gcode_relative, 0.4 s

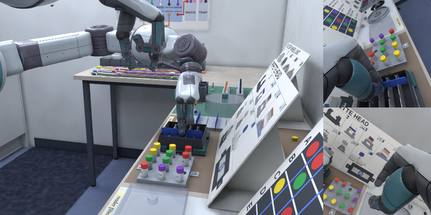R 688 102 295, 0 0 -100, 100 0 0, 12, tips 22 35 153, 23 81 155, 8 54 93. L 749 297 68, -1 -6 -100, -25 97 -6, 0, tips 22 -46 153, 26 -63 154, 9 -56 79. Camera 906 -564 407, -24 92 -30, 97 25 0

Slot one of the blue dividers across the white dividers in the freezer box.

T1 G91 G1 X0.0 Y0.1 Z0.0 A0.0 B0.0 C0.0 S12.1
T2 G91 G1 X0.7 Y0.1 Z-10.2 A0.1 B0.2 C0.0 S0.3
T2 M100 (thumb) 2.1 -1.6 -0.5
